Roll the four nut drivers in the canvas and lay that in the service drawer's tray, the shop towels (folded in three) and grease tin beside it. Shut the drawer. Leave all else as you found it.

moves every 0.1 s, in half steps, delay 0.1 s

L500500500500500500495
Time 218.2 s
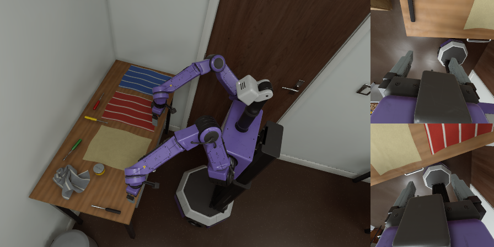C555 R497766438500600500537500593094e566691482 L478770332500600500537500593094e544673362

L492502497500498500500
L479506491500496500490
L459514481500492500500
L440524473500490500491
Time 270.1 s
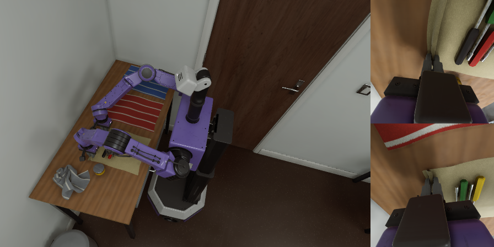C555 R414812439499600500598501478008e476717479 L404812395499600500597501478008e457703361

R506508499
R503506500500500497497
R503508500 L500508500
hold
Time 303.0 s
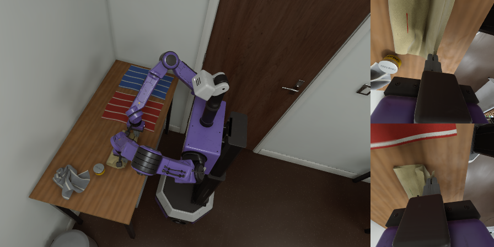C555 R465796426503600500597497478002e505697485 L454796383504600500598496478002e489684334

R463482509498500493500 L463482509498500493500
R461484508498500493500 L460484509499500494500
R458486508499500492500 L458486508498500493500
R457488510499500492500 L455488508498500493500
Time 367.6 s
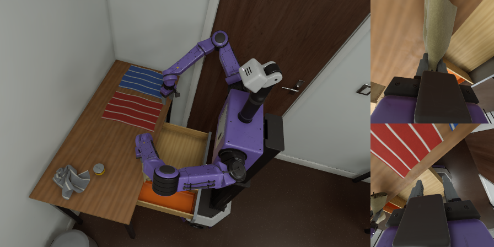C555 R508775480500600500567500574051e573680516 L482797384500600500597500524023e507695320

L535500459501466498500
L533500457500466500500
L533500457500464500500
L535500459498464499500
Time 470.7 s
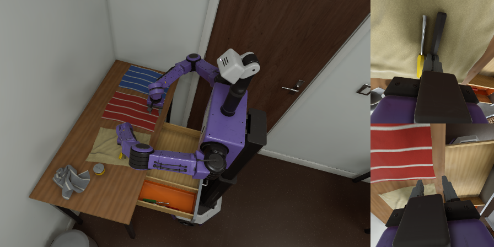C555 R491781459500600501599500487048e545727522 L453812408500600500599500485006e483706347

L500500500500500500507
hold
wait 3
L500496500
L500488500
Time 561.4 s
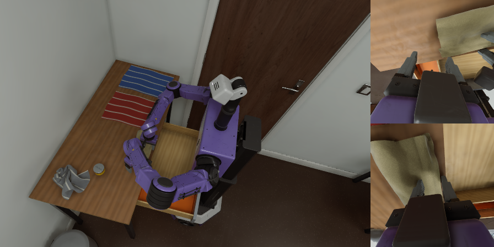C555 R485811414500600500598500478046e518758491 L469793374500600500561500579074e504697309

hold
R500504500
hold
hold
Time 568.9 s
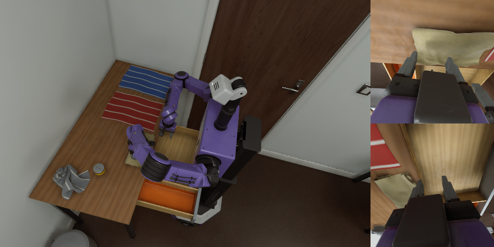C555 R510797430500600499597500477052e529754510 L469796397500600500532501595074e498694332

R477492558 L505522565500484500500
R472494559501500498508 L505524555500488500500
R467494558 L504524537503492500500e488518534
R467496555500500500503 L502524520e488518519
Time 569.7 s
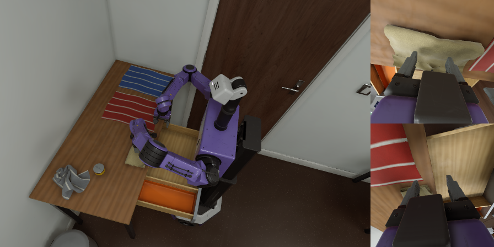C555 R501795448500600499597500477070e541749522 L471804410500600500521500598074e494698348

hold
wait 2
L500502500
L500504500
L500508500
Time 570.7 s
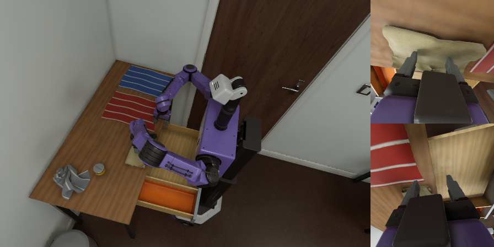C555 R501795449500600499597500477070e542749522 L471805410500600500522500598074e494699348

L500510500
L502510501501502498500
L502510501
L500510500
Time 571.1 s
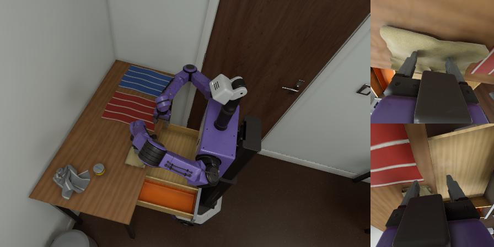C555 R501795449500600499597500477070e542749522 L471807410500600500522500598074e493700349

L500506500
L500504500
L500500500
hold
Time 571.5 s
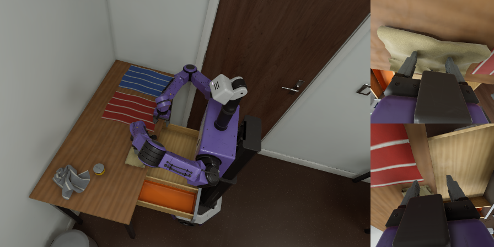C555 R501795449500600499597500477070e542749522 L471808410500600500522500597074e493700349

hold
hold
hold
hold
hold
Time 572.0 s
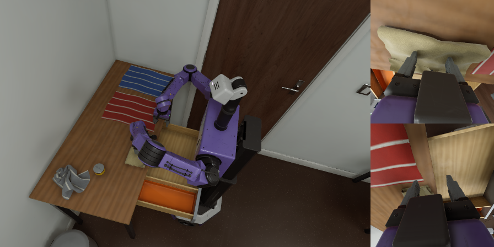C555 R501795449500600499597500477070e542749522 L471808410500600500522500597074e493700349

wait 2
L500502500
L494502501
L490502503
L486504502
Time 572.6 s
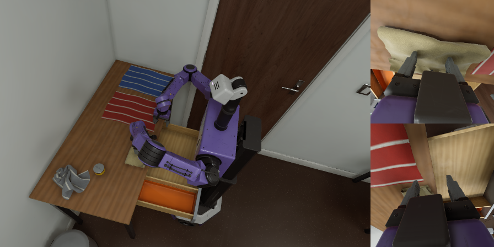C555 R501795449500600499597500477070e542749522 L470808410500600500522500597074e493700349

L485502503
L485504503
L485504503
L485502503
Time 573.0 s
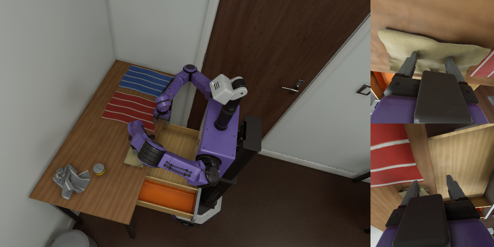C555 R501795449500600499597500477070e542749522 L468808411500600500522500597074e492701349

L485502503
L485504503
L485504503
L485502503
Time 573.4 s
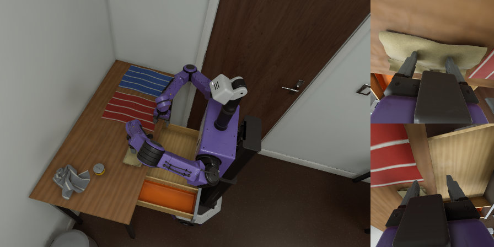C555 R501795449500600499597500477070e542749522 L465808411500600500522500597074e492703350

L485502503
L485504503
L485504503
L485504503
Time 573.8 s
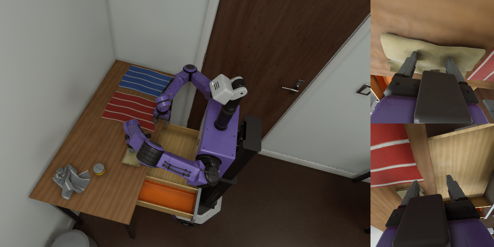C555 R501795449500600499597500477070e542749522 L463808412500600500522500597074e491704350

L485502503
L485502503
L485504503
L486504502
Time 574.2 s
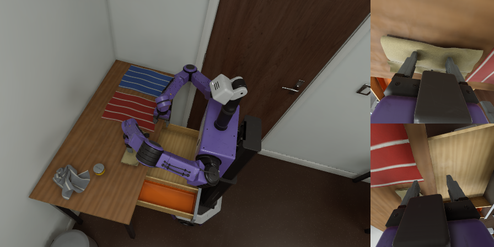C555 R501795449500600499597500477070e542749522 L460808413501600500522500597074e491705351

L483502502
L483504502
L483504502
L485504503
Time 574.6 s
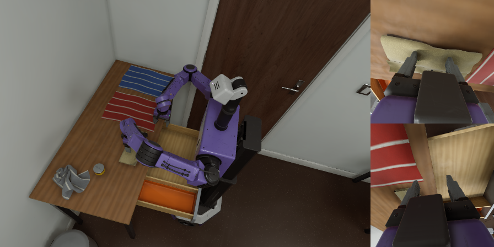C555 R501795449500600499597500477070e542749522 L457808413500600500522500597074e490706352

L485502503
L485504503
L485504503
hold
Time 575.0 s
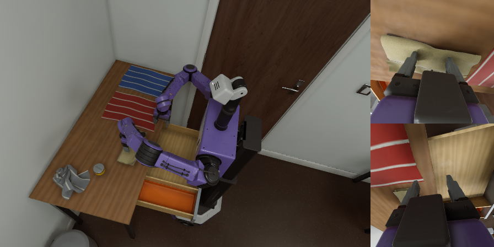C555 R501795449500600499597500477070e542749522 L455808414500600500522500597074e489708352

hold
hold
hold
hold
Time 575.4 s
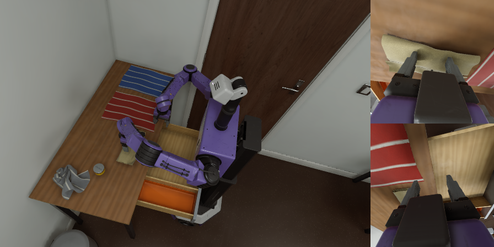C555 R501795449500600499597500477070e542749522 L454808414500600500522500597074e489708353

L500502500
L500498500
L500492500500502500500
L500486500500504500500
L500480500499508502500
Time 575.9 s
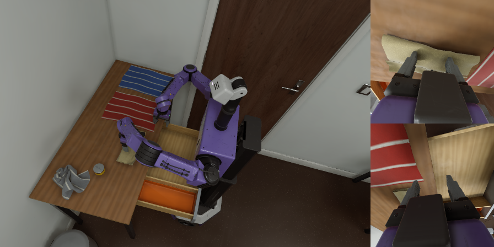C555 R501795449500600499597500477070e542749522 L454808414500600500523500597074e489708353

L503478500499510502500
L503480500500514500500
L504484501501518498497
L504488501501524498500
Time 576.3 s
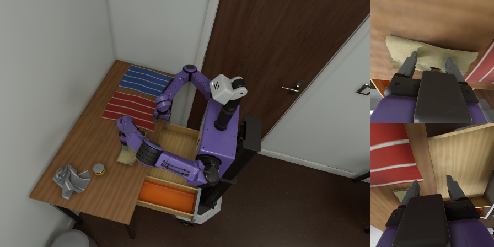C555 R501795449500600499597500477070e542749522 L454804414500600500528501596074e490706352

L507490501500528497500
L509492502501530496497
L509494502499532494493
L509494502499534494500e491516488
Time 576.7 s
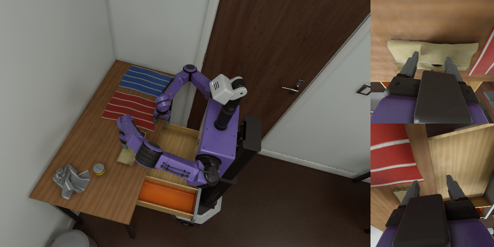C555 R501795449500600499597500477070e542749522 L455802414501600500544499590068e490706350

L510494500499536494496
L512494501501538493500
L512496501501540493497
L513496503501540493500
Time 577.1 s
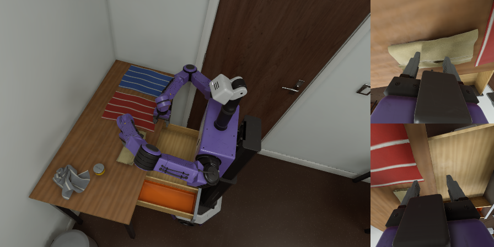C555 R501795449500600499597500477070e542749522 L457801414505600499563498578060e489709348

L512498501501538493500
L512498501502536494500
L511500499502536494496
L512500501502536494500
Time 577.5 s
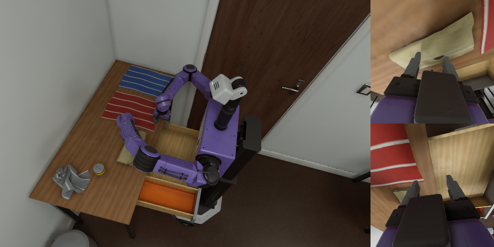C555 R501795449500600499597500477070e542749522 L459801415509600498580494560057e488711347

L512500501502538494500e493518492
L512502501504540495500e492520491
L512502501505542494497e493520489
L512502501505544494500e493518492
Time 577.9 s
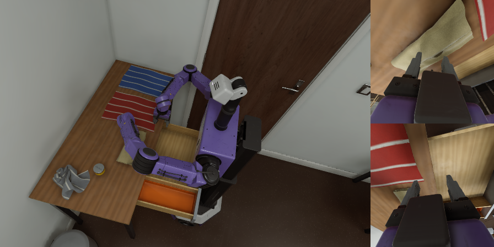C555 R501795449500600499597500477070e542749522 L461801415512599497591490539053e486714346

L514504501506544492500
L514504501506544492500
L514504501506542492497
L513504503505538494500
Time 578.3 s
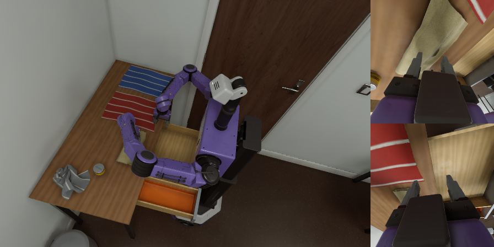C555 R501795449500600499597500477070e542749522 L464801415516599497598485512050e485717345

L513506500505536494500
L513506500504530495500
L513506500504526495500
L510506500502520497500
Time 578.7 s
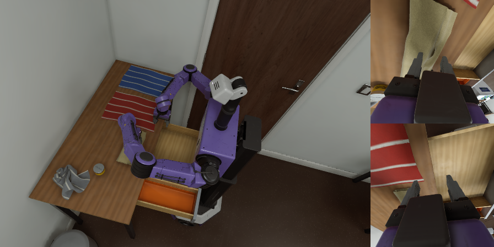C555 R501795449500600499597500477070e542749522 L466802415519598496597481489047e485719344

L511508499502514497500e497514495
L510508497
L510510497
L506510499
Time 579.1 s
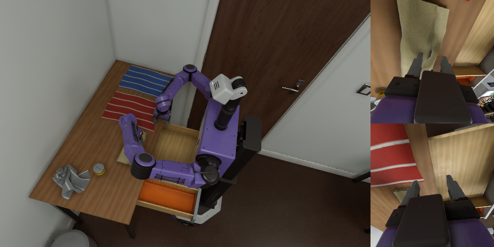C555 R501795449500600499597500477070e542749522 L468804415520598495595479479047e484721343

L506510499
L506510499
L506508499
L504506498
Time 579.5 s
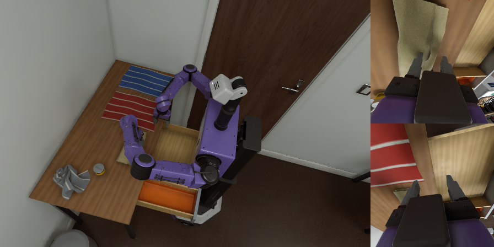C555 R501795449500600499597500477070e542749522 L469805415520598496595479479047e484722343

L503504500
hold
hold
hold
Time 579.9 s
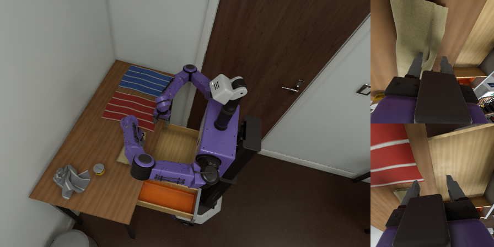C555 R501795449500600499597500477070e542749522 L470806415520598496595479479047e484722343

L501500498
L504500498
L508500496
L512500497
L517502495
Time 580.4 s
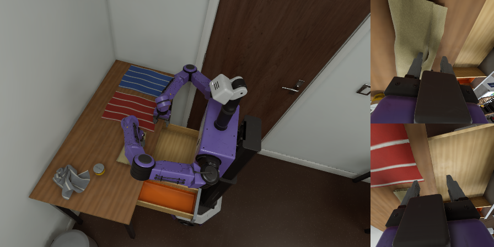C555 R501795449500600499597500477070e542749522 L470807415520598496595479479047e484722343

L521502496
L522502494
L522504494
L522510494498500499500
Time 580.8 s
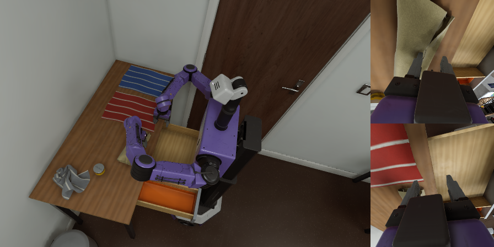C555 R501795449500600499597500477070e542748522 L474806414519598496596480479047e484720342

L522506494
L522500494e501500493
L524498496
L522500494
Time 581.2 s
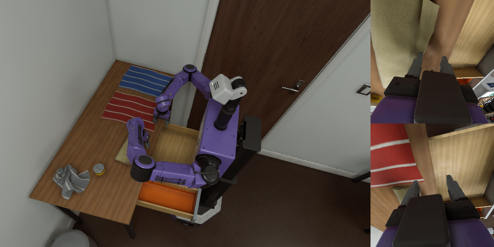C555 R501796449500600499597500477070e542749522 L478807413520598495596480479047e484720341

L521502496
L521504496
L521506496
L522508494
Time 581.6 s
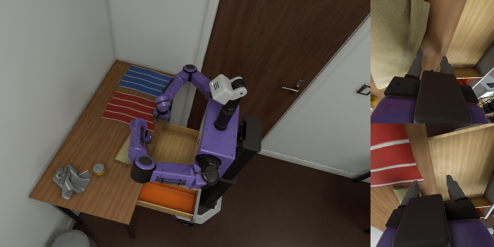C555 R501795449500600499597500477070e542749522 L482808412520598495596480479047e485719339

L522508494
L522508494
L522506494
L522504494
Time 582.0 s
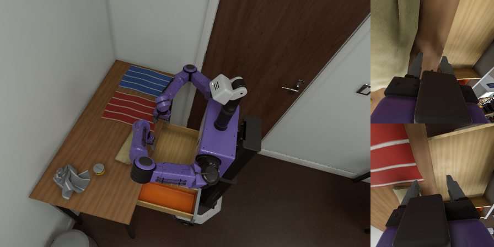C555 R501795449500600499597500477070e542749522 L486809411520598495596480479047e485719339

L522502494e499504492
L521500496e499502494
L518498496
L514492495
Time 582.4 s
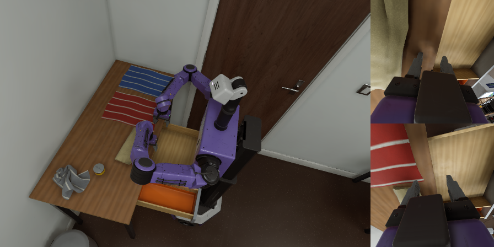C555 R501795449500600499597500477070e542749522 L490810410520598495596480479047e485719338

L512486497
L508482499
L506480499
L503484500
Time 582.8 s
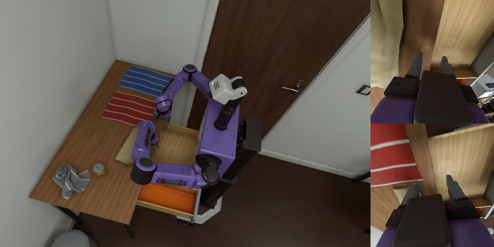C555 R501795449500600499597500477070e542749522 L492807410520598495596480479047e485717337

L501488498
hold
L500498500
hold
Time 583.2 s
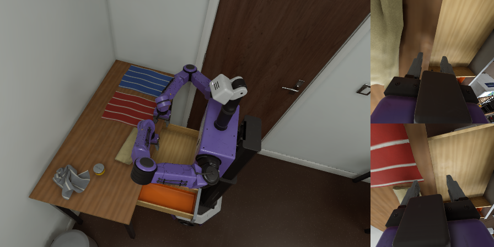C555 R501795449500600499597500477070e542749522 L492805410520598495596479479047e486716336

hold
R494500498500500500497 L493496492502502501500
R485500496500502500494 L487490485502502504500
R473502492500504500500 L474482472502504507500
R466504488500506500496 L463480463503504510500
R460506486 L455480457503506512500e511494450
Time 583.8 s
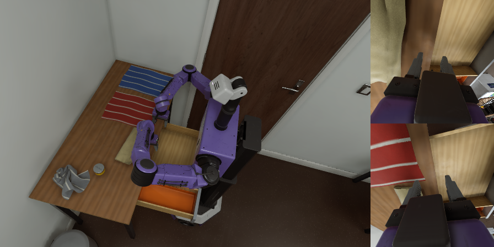C555 R499796448500600499597500476064e540749521 L490804407518598496596482477047e487714334

R458506485502506501496 L452482457503506512500
R458508485 L450488461504506511500
R460508486500506500497 L448494462503506510500
R461510485500504500500 L446498465503504510500
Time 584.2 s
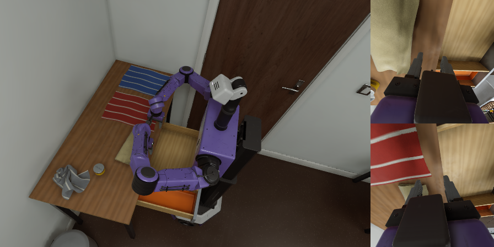C555 R491797445500600500596500473056e535749517 L481801400510599498596489473047e489714325

R462510483500504500497 L445500467503504510500
R461512482500504500500 L443502468501504508500
R462514480500504500497 L442504470501504508500e503516477
R464516482 L441506472499504507500
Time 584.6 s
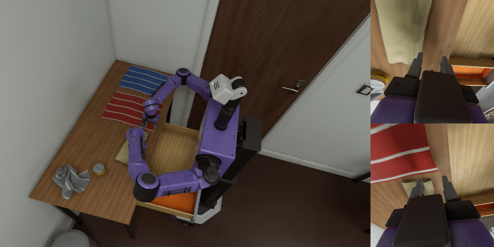C555 R484799443500600500596500470050e530750512 L471800394505600499595495470047e490715319

R466516481500504503500 L440508476501504506500
R472514483 L451508482
R480510487 L464508487502502504500
R491504493500500500500 L481504492
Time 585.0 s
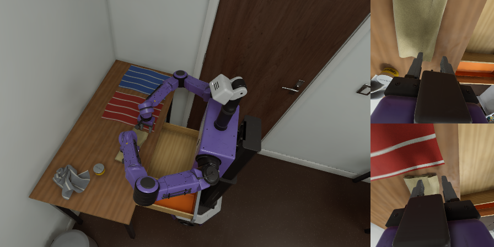C555 R478802439500600500595500468047e526751508 L461802389502600500595498468047e490717317

hold
R500500500
hold
hold
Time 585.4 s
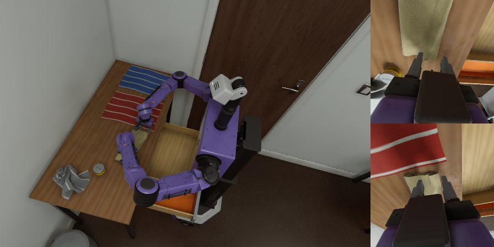C555 R477802438500600500595500468047e525751506 L458802388500600500595500468047e490718316

R502504497500504500503 L497504498500502500503
R506508492500506500506 L495508493500506500506
R510512487500510500500 L493512489500508500500
R511512486499510502503 L494514488500510500503
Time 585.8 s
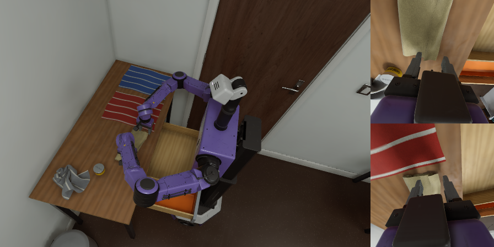C555 R477803437500600500594500466053e525752506 L458803387500600500594500466053e490719316

R510512487499510502500 L494512488499510502500
R509512489500508500500 L493510489499508502500
R506508492498506499500 L495506493
L498504496500502500500
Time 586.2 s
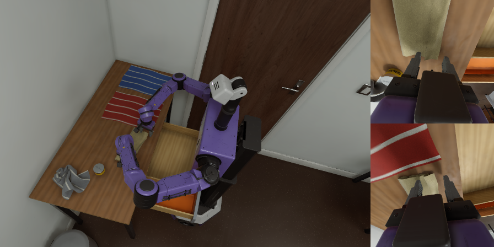C555 R479806435500600500592500460056e525754505 L457805385500600500592500460056e490720315

hold
hold
hold
R500502500
R500504500 L500504500
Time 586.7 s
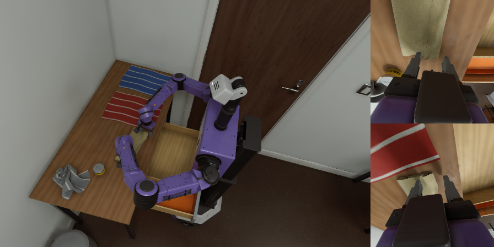C555 R479806435500600499591500460056e525754505 L457806385500600500592500460056e490720314

R500508500502500501500e501508498 L500508500
R500510500e501512496 L500512500
R500512500 L500512500
R500514500 L500512500
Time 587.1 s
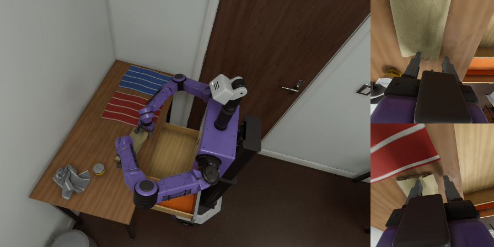C555 R479807435500600500591500460056e526755505 L457807385500600500592500460056e490721315

R500514500 L502512501
R500514500 L502512501e497512500
R500512500 L502512501
R500510500 L500510500
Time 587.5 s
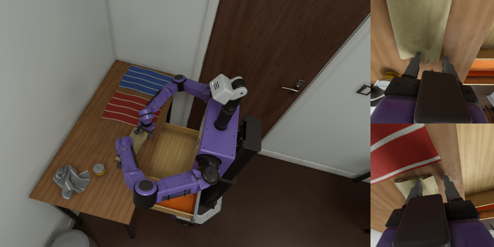C555 R479810435500600500591500460056e526757505 L457810385500600500592500460056e489722315

R500506500
hold
L500502500
hold
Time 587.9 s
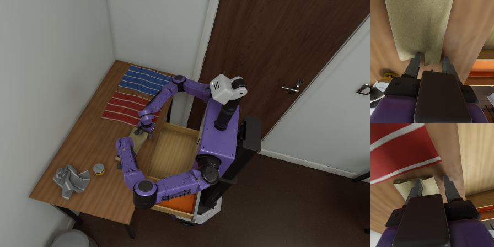C555 R479811435500600500591500460056e526757505 L457811385500600500592500460056e489723315

hold
R500500500
hold
L501498498
R503500500501500498500 L504498498
R507500498 L505498497
R511498496 L509496495
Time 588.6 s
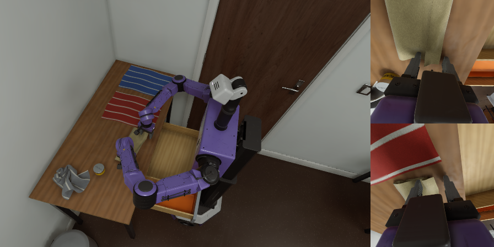C555 R479811435500600500591500460056e526757505 L457811385500600500592500460056e489723315

R514498495500498500500 L511496493501500498500
R515498494 L513494493
R515496494 L514496495
R513496493 L514496495
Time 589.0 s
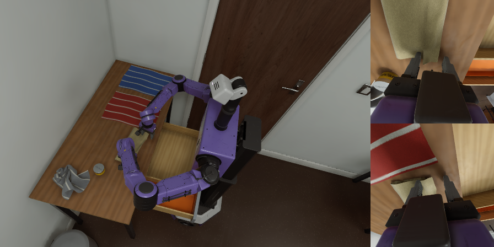C555 R481811434500600500592500460056e526757505 L459810384500600500592500460056e490723313

R512496494 L512496494
R512498494 L513496493
R514498495 L515498494
R514498495 L515498494
